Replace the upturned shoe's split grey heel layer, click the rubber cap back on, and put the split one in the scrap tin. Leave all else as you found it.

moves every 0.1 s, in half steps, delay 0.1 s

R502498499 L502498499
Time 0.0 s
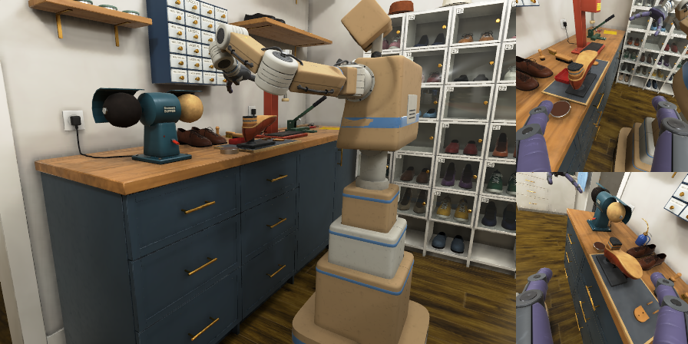C513 R575485654415540466453473584126t500426646i500574647e683482690 L491490559532538587595489470126t500575646i500426647e512483465

R502494499 L502494499
R504486498e498490501 L504484498e496494506
R504474498e500476500 L504474500e495484509
R504462498e498466501 L504464498e493474509
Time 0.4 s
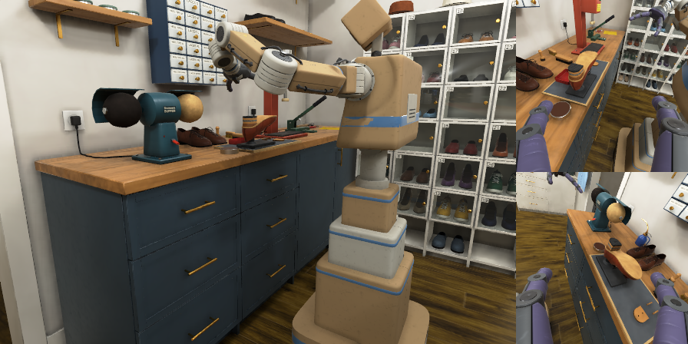C513 R575483654415540466453473584126t500426646i500574647e682482690 L491488559532538587595489470126t500575646i500426647e511483466

R503454501e490466507 L502454499e492468512
R502452499e482474510 L502452499e489466516
R502462499e486476508 L503460501e494470511
R502468499e492476506 L503466501e495472509
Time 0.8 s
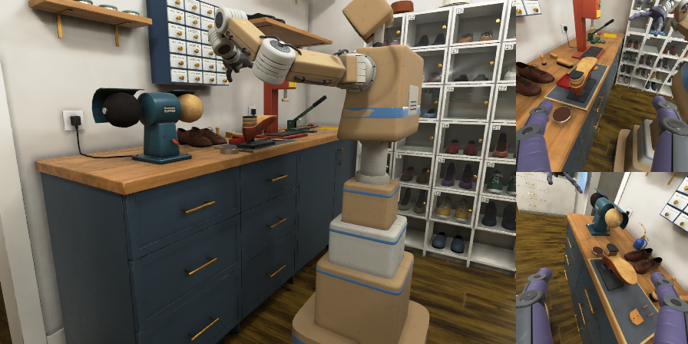C513 R575473654415540466453473584126t500426646i500574647e680473691 L491478559532538587595489470126t500575646i500426647e510475468

R504466498e494474502 L504466498e495472509
R504468498e496472502 L504468498e496472506
R504466498e496470502 L504466498e498470505
R502464499e494470502 L504464498e497468508
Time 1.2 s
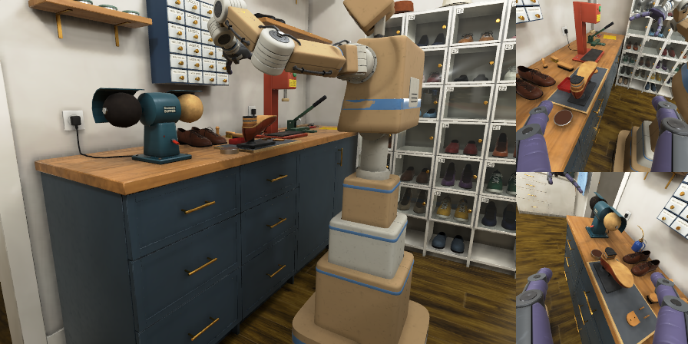C513 R575466653415540466453473584126t500426646i500574647e680467692 L491471559532538587595489470126t500575646i500426647e510469469

R502466499e496470502 L504466498e496470506
R502466499e496470502 L503466501e496470506
R504466498e497470503 L503466501e496470506
R504466500e496472502 L504466498e496470506
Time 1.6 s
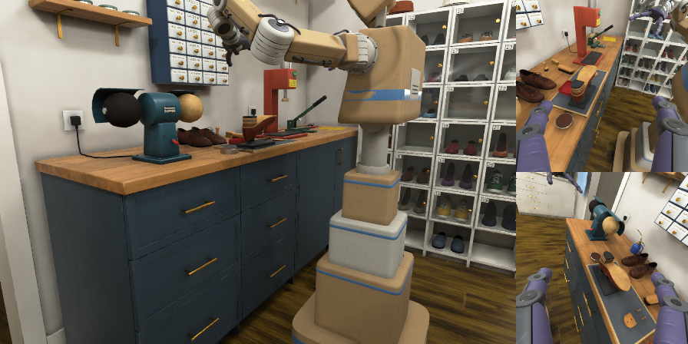C513 R575460654415540466453473584126t500426646i500574647e680462692 L491465559532538587595489470126t500575646i500426647e509464470

R502462499e493470503 L504460498e496466506
R502464499e493470503 L502464499e496468506
R504470498e496472502 L502470499e498472505
R504468498e496472502 L504466498e496472506
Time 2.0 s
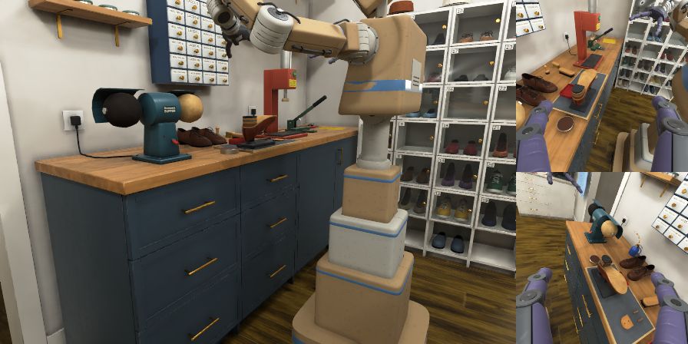C513 R575452654415540466453473584126t500426646i500574647e679455692 L491457559532538587595489470126t500575646i500426647e509457470

R502464499e493470503 L504464498e495470509
R503462501e493470503 L504462500e496468506
R504464500e494472502 L503466501e496468506
R504466498e496470502 L504466498e496470506
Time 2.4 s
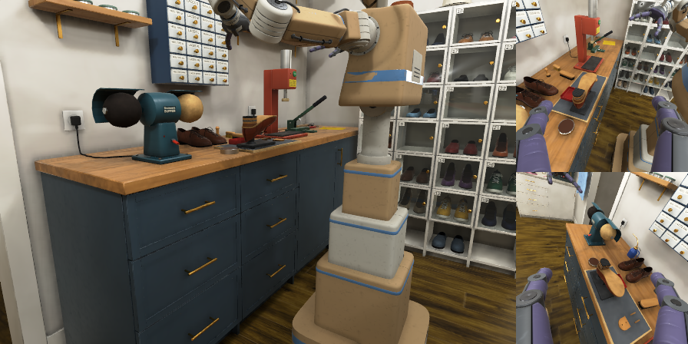C513 R575445654415540466453473584126t500426646i500574647e679448692 L491450559532538587595489470126t500575646i500426647e508450471

R504466498e498468501 L504464498e496470506
R504468498e498470501 L504468498e496472506
R502476499e509466496 L504476498e500474500
R502488499e507476497
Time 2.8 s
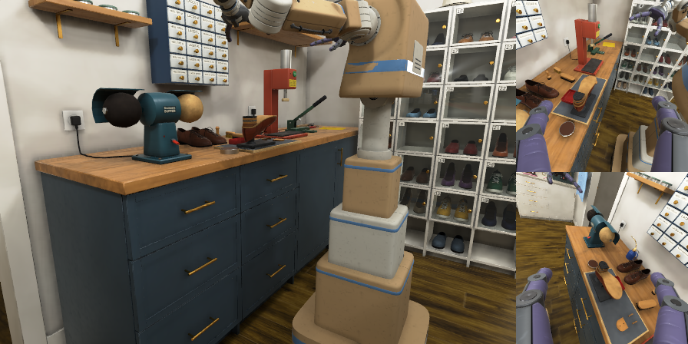C513 R575439654415540466453473584126t500426646i500574647e679441692 L491444559532538587595489470126t500575646i500426647e508444472

Re500496500
hold
L503496501
hold
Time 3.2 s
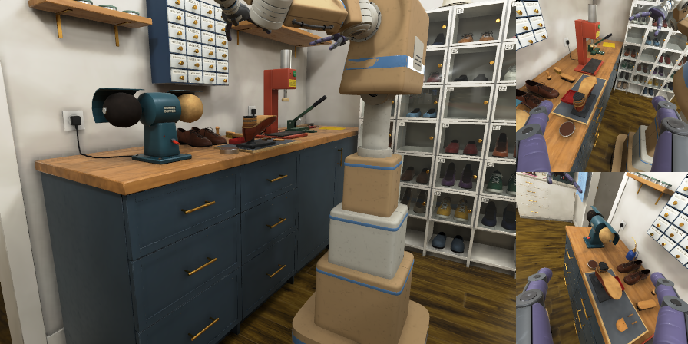C513 R574438654415540466453473584126t500426646i500574647e680438692 L491443558532538587595489470126t500575646i500426647e508442471

hold
B504504499
B512511498
B522519497
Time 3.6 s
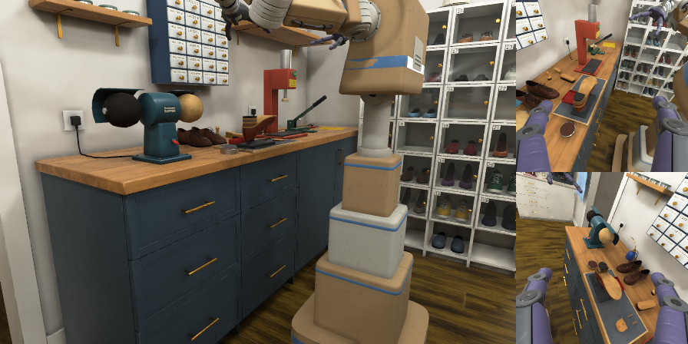C513 R573438654415540466454473585126t500426646i500574647e677438691 L489442559532538587595490470126t500575646i500426647e505442471

B530526496
B536531495
B540535494
B541536493
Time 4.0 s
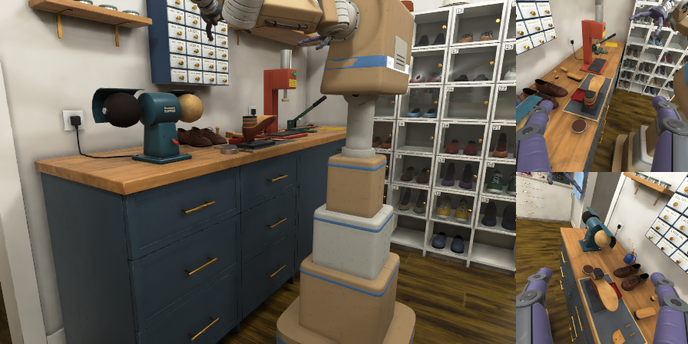C513 R556438652414540467455473585126t500426646i500574647e664439689 L471443558533538586594489468126t500575646i500426647e490442471

B540535494
B538533495
B531528495
B524522496
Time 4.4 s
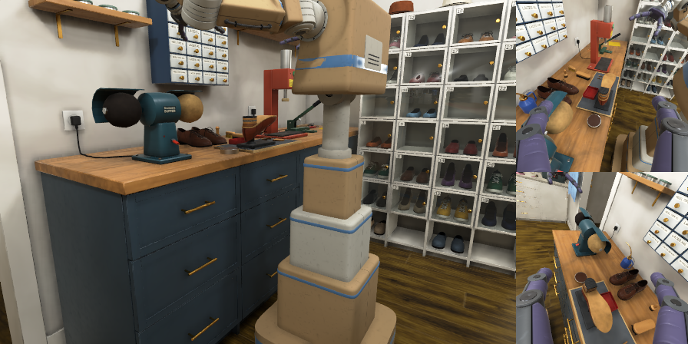C513 R535438650414540469456473586126t500426646i500574647e645438685 L448443557535538586594489467126t500575646i500426647e466442470

B515513498
hold
hold
hold
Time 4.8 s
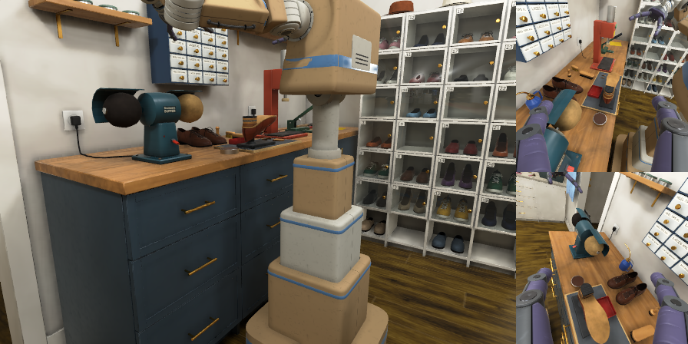C513 R528438649414540469457473586126t500426646i500574647e637437682 L441443557535538585593489466126t500575646i500426647e456442469

hold
hold
hold
hold
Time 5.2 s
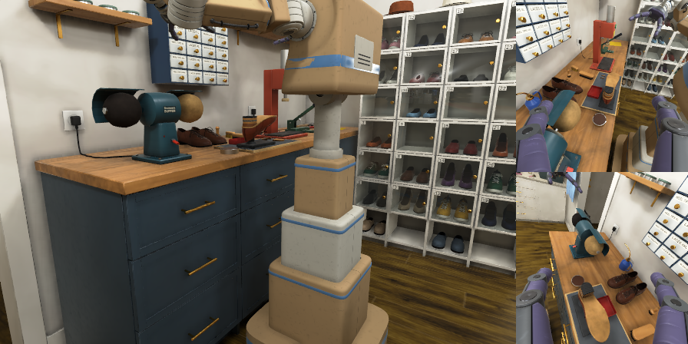C513 R529438649414540469457473586126t500426646i500574647e636438683 L442443558535538585593489466126t500575646i500426647e456442470

hold
hold
hold
E497501
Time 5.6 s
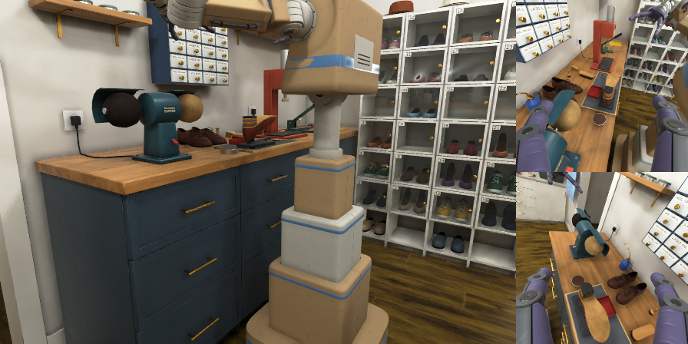C513 R529438649414540469457473586126t500426646i500574647e636438683 L442443557535538585593489466126t500575646i500426647e456442470

E478506
E448515
E417524
E400529
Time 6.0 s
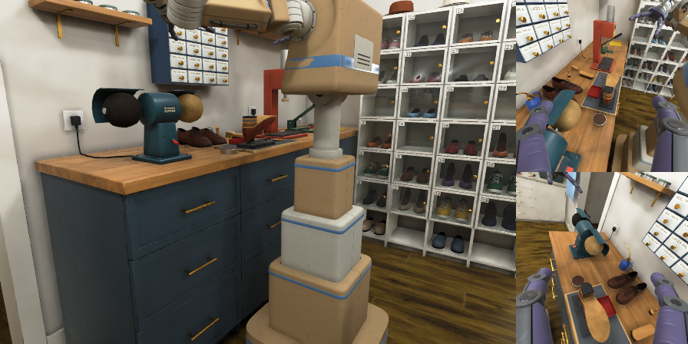C513 R529438649414540469457473586126t500426646i500574647e636438683 L442443558535538585593489466126t500575646i500426647e456442470

E403528
E427521
hold
hold
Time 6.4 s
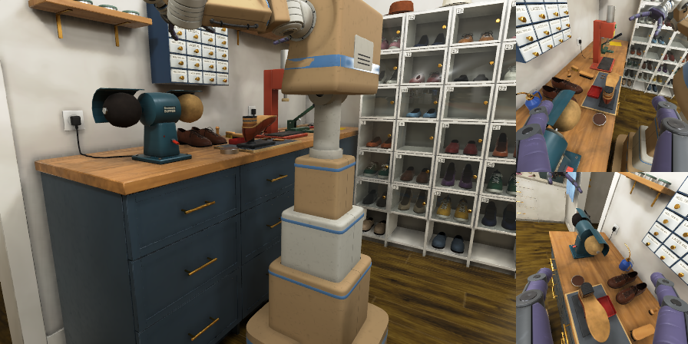C513 R529438649414540469457473586126t500426646i500574647e636438683 L442443558535538585593489466126t500575646i500426647e456442470

hold
hold
hold
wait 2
R503502499492504497500t500512500i500488500 L507504507499500502500t500488500i500512500
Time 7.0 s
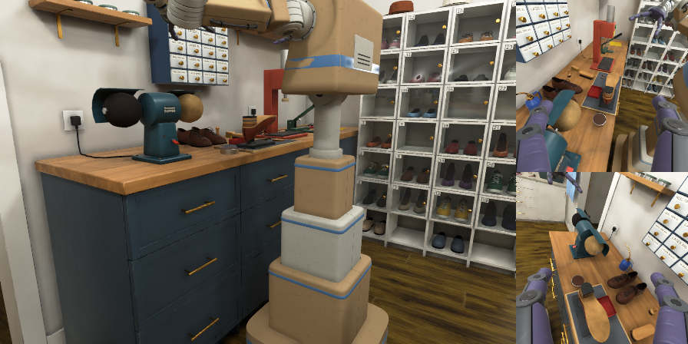C513 R529438649414540469457473586126t500426646i500574647e636438683 L442443558535538585593489466126t500575646i500426647e456442470

R501504498484508492500 L512512515498502503500
R500510500469516485500t500511500i500489500 L516516523495504504500t500489500i500511500e497498505
R497516501458522477500t500507499i500490499e472512513 L519520526495504504500t500493499i500510499e499494502
R497520501447528472500t500506500i500489500e476504511 L522522529495502504500t500494500i500511500e495502504
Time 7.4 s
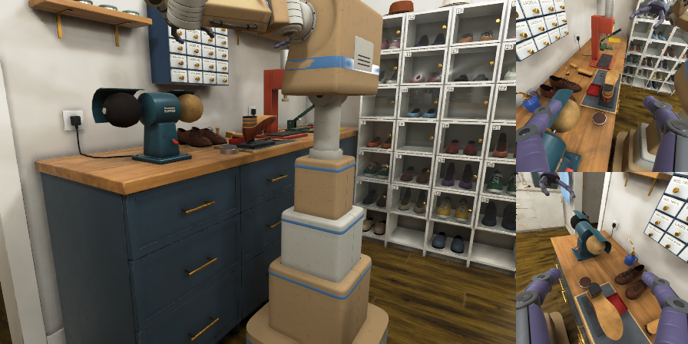C513 R529440649415542469463492593106t500438646i500561647e633440685 L444446562536541584593490465107t500562646i500438647e456442470

R497520498440532471500t500505500i500489500e475504510 L524524530495504504500t500494500i500511500e494506513
R497526498438534467500t500506500i500488500e471510512 L522528531494504506500t500494500i500512500e490506520
R496524499438534467500t500507500i500489500e468510512 L521524533494504506500t500493500i500511500
R494524501438534467500t500508500i500489500 L523526534494504506500t500493500i500505500
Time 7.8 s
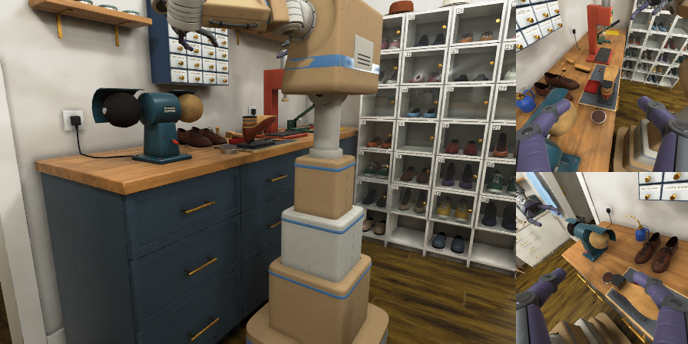C513 R527445649418548469489540591085t500445646i500548647e629441687 L448452569537546581592492462086t500554646i500452647e455443472

R494524501440534468500t500508500i500488500 L522524531494504506500t500492500i500505500
R496524499438536467500t500508500i500488500 L522526531494504506500t500492500
R497524498438538467500t500508500i500488500 L522526531494504506500t500501500i500505500
R497522498440538468500t500508500i500488500 L522524531495502504500t500491500i500520497
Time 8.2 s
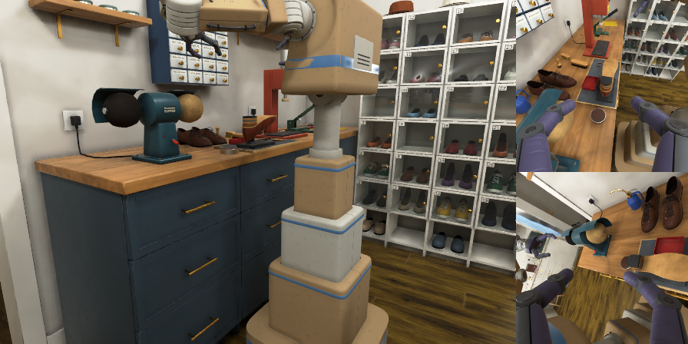C513 R526451650422553467525575561062t500455646i500534647e624443688 L453459576538551577591494460071t500545646i500458647e452445478

R496522499443538467500t500510500i500489500 L522524531495502504500t500498500i500501500
R496524499444538466500t500512500i500494500 L522526531494504506500t500497500i500496500
R496524499442540464500t500512500i500496500 L521526530494504506500t500501500
R494524501444540466500t500512500 L521524530494504506500
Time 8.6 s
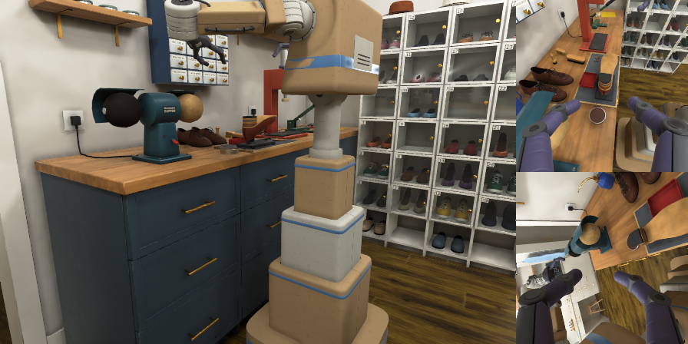C513 R524457650426557464556582514039t500468646i500523647e620445689 L457465583538556574590495458064t500542646i500462646e450447484

R494522498444540466500t500506498i500488496 L522524531494504506500
R496522499446542465500t500504500i500499500 L522524531494504506500
R496524499446544462500 L522526531494504506500
R494524498449542462500e487498501 L521526530494504506500
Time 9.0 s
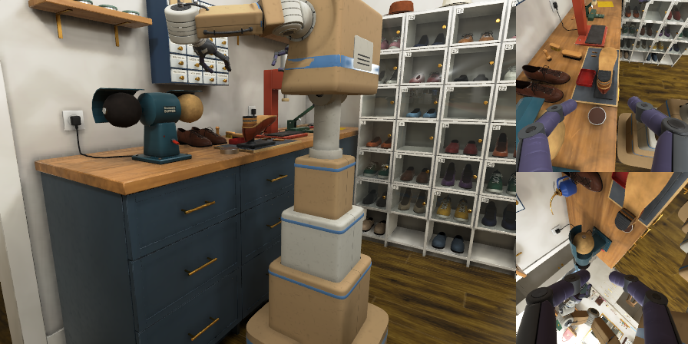C513 R523463650430561462572559463025t500476646i500518646e616447690 L461471591538561570589496455067t500542646i500459646e449448492

R494524498450544463500t500501500e486494503 L521524530494504506500
R494522498450546463500 L521524530495502504500
R495522497449546462500i500501500 L522526531495502504500
R495524497451546461500e484498502 L522526531494504506500
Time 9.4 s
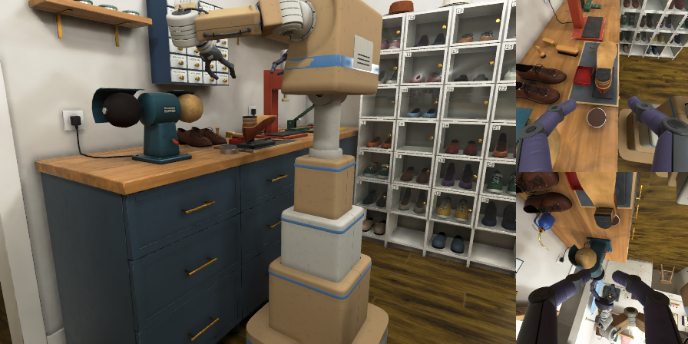C513 R521469650435565460563516424027t500477646i500521647e613447690 L465477598537565566588497453067t500542646i500459646e448449500

R494524498453548462500e483494503 L521524530494504506500
R496522499453550459500 L521524530494504506500
R496522499454548460500e482498502 L521526530494504506500
R494522498456548462500e482496502 L521524530494504506500
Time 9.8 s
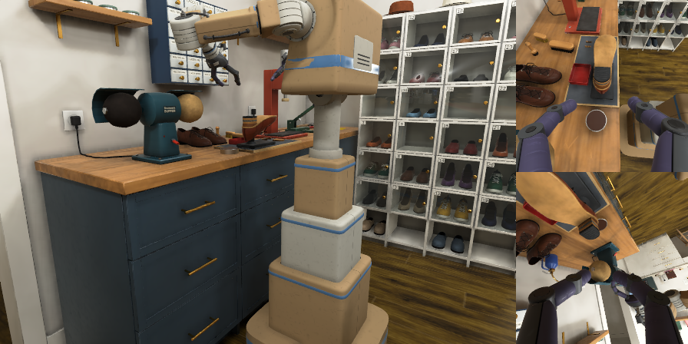C513 R520475651440568458531471409028t500477646i500522647e610448691 L470483605537570561586498450067t500542646i500459646e448450510

R494522498457550460500e477500502 L521524530494504506500
R494524498456552457500e477496502 L521526530494502506500
R494524498458552458500e480496501 L521526530495502504500
R494524498460552459500 L521526530494504506500
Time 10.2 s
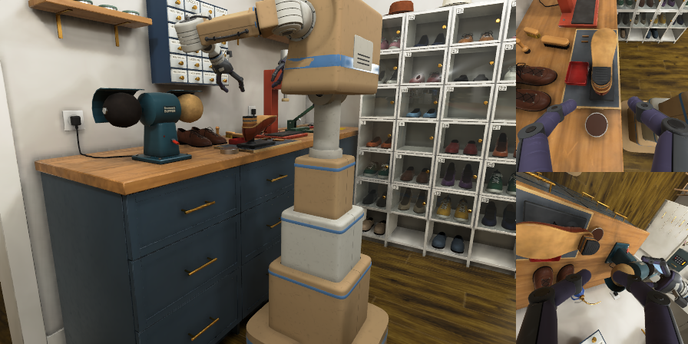C513 R518480651446572456484440421028t500477646i500522647e606447691 L474490612536574557585499447067t500542646i500459646e449450520

R493524496460552459500e478502500 L521524530494504506500
R492522497462554459500e477502499 L521524530494504506500
R494522498462554459500e476502501 L522524529495504504500
R495524497464554457500e479500499 L520522528497502505500
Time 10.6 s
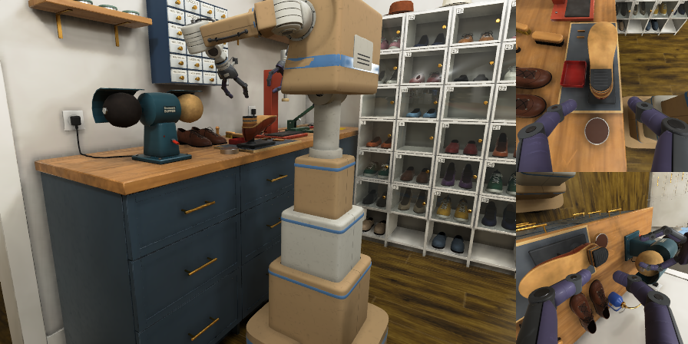C513 R516487651452575455434435463028t500477646i500522647e601447691 L479497621535578551583499444067t500542646i500459646e453450532

R493522496465554458500e479496499 L519522526497502505500
R491522496467554459500 L520522525498502503500
R492524497468554458500e472498499 L519522526498502503500
R489528498466556456500e471502497 L519520526498502503500
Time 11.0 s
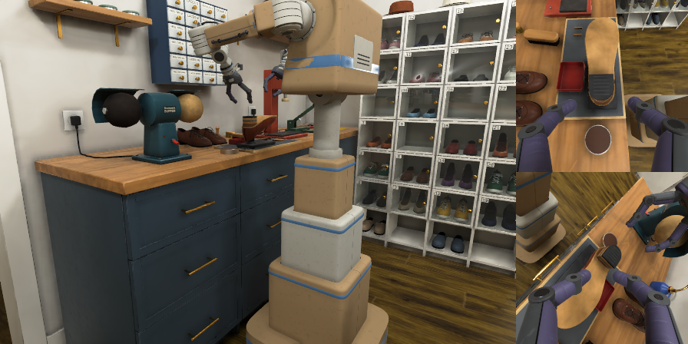C513 R515492651457577454412453504028t500477646i500522647e598447691 L482502626534580549582500443067t500542646i500459646e456451538

R483532501468554458500e464506496 L520518525496502502500
R472542499470552459500e452516493 L520518525
R461548501473550461500e444524487 L518518524499500502500
R453552503481534474500 L516516523
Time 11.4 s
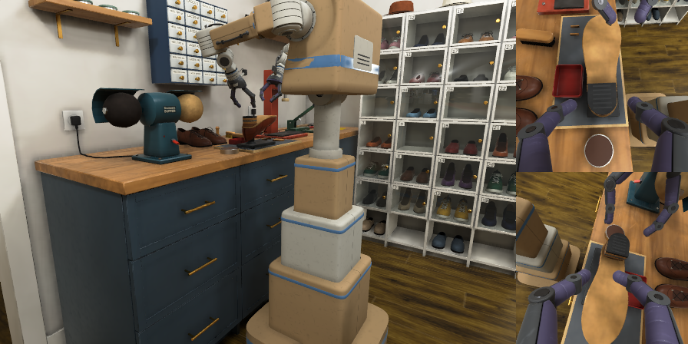C513 R510501652463579451412488547028t500477646i500522647e591448690 L486506633534582547581500442067t500542646i500459646e460451546

R451550502490518486500 L516516523
R461538501 L516514520
R474524500 L513510516
R488508497 L508504505
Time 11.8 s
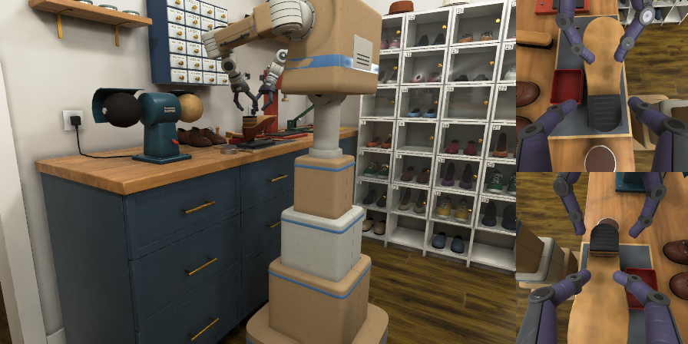C513 R500511653465579449418501558028t500477646i500522647e579453686 L489511639533582547581500442067t500542646i500459646e466452552

R498500496
hold
hold
hold
hold
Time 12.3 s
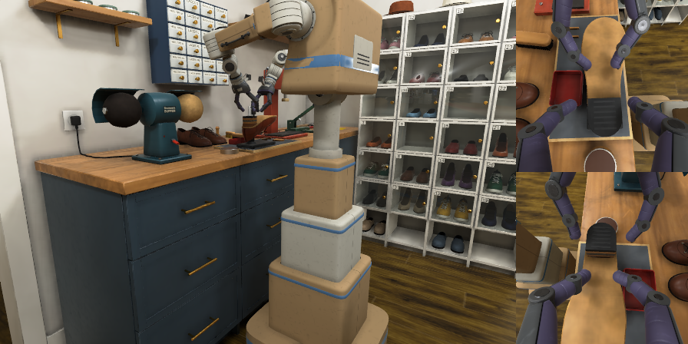C513 R500512653464579450418500558028t500477646i500522647e578454686 L489511639533582547582500442067t500542646i500459646e466452552

R501496496 L503496495
R502494494 L503494492
hold
R502494494
hold
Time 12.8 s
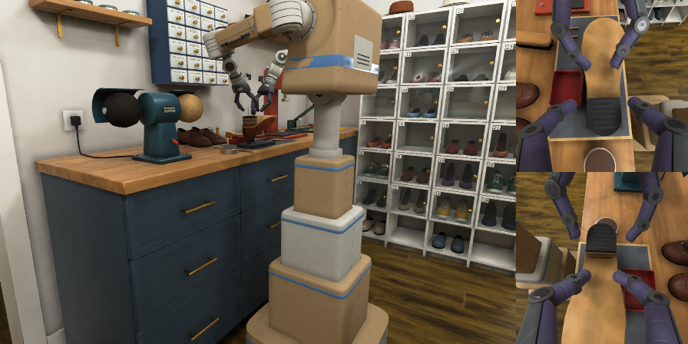C513 R500511653464579450418500558028t500477646i500522647e578454686 L490510639533582547582500442067t500542646i500459646e465452552

hold
R502508497 L502504497
R503522495 L503514495
R503532495500502500500 L503524495
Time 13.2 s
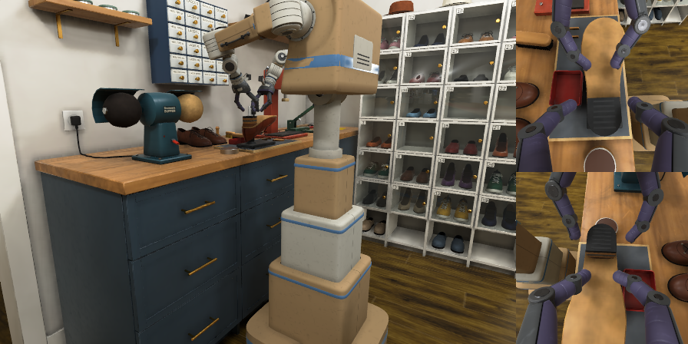C513 R500512653464579450418500558028t500477646i500522647e579454686 L490511639533582547582500442067t500542646i500459646e466452552

R503536495 L503528495
R502530497 L503526495
R502520497500500500500 L502518497
hold
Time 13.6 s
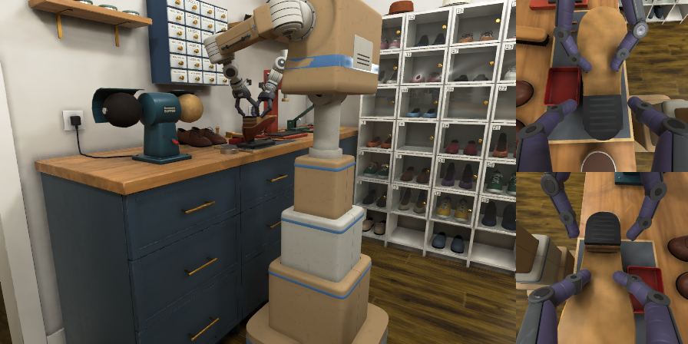C513 R500520652464579450419500558028t500477646i500522647e579458685 L490517639533582547582500442067t500542646i500459646e466456552

hold
L501498496
hold
Lt500495500i500505500
hold
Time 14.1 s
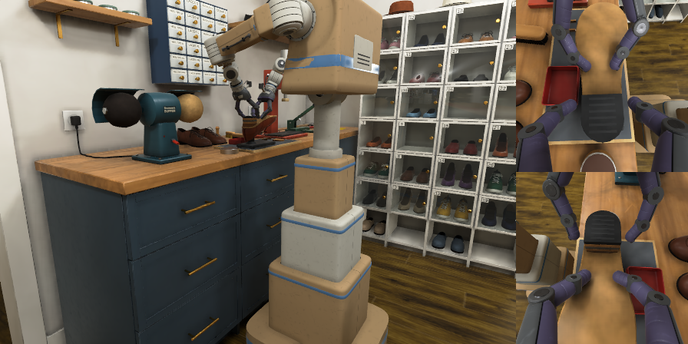C513 R500520652464578449419500558027t500478646i500522647e579458685 L490518638533582547582500442067t500542646i500459646e467457552

Lt500495500i500505500
Lt500495500i500505500
Rt500499501 Lt500495500i500505500
Lt500495500i500505500
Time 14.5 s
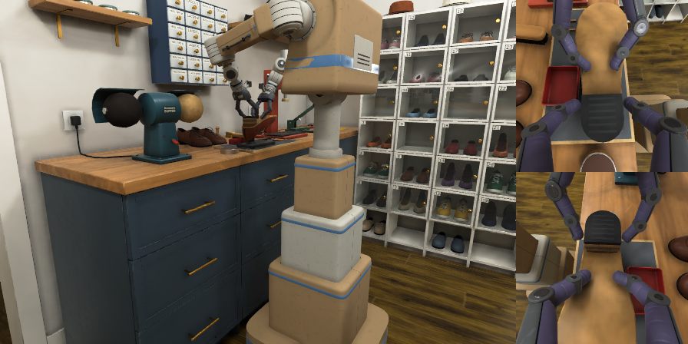C513 R500520652464578449419500558027t500478646i500522647e579458685 L490518638533582547582500442055t500536646i500464646e467457552

Ri500501500 Lt500494500i500505500
Lt500494499i500508499
Lt500482495i500525493
Lt500472490i500540484
Lt500469488i500544481
Lt500468487i500545480
Lt500468488
L499490497t500469488
L499484497
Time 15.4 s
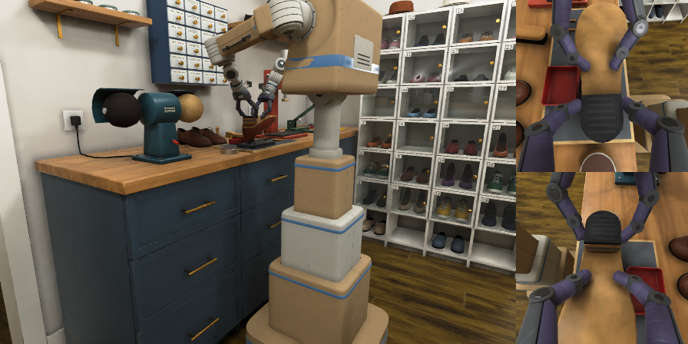C513 R500520652464578449419500558028t500478646i500522646e579458685 L490518638533582547582500442047t500531646i500468646e467457552

L499480497
L501482496
L502482497
L502480497
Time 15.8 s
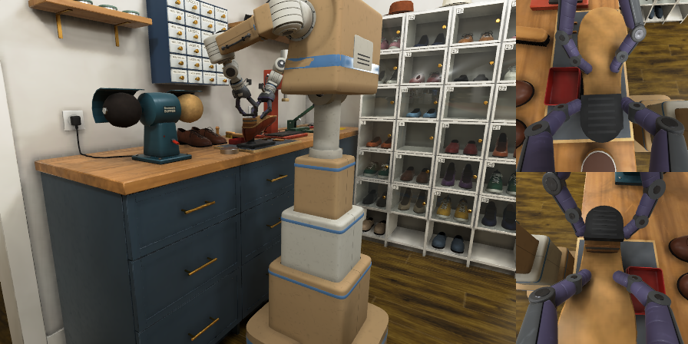C513 R500520652464578449419500558028t500478646i500522646e579458685 L490516638533582547582500442047t500531646i500468646e466455552

Rt500498501i500501501 L502478497
L501480496
L501486496
Rt500498500
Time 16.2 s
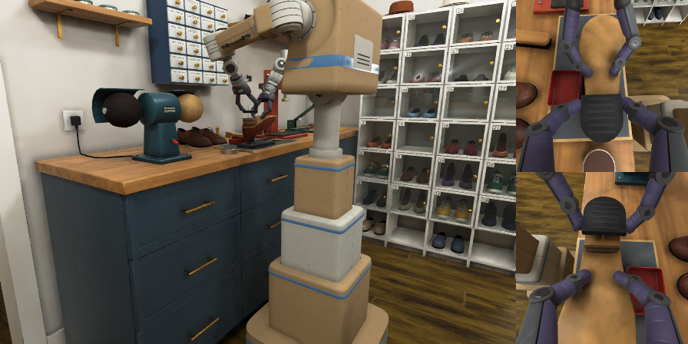C513 R500520652464578449419500558027t500478646i500522647e579458685 L490512639533582547582500442047t500531646i500468646e466453552

R504506498
hold
R504504498t500492500i500507500
R504496498t500478500i500522500 L494496487
R502486497t500473499i500528499 L488494475
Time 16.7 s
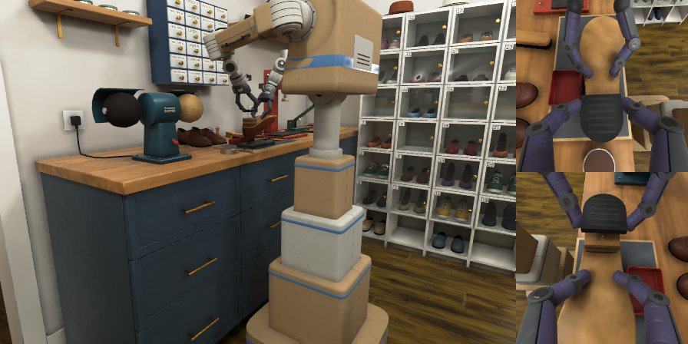C513 R500520652464578449419500558031t500475646i500523646e579458685 L490511638533582547582500442047t500531646i500468646e465453551

R493474486503500499500t500476499i500527499 L475490457
R482468469t500495500i500510499 L463488443
R475476455504500498500t500505501i500498500 L457488431
R469488449505500496500t500508501i500493501 L453486429
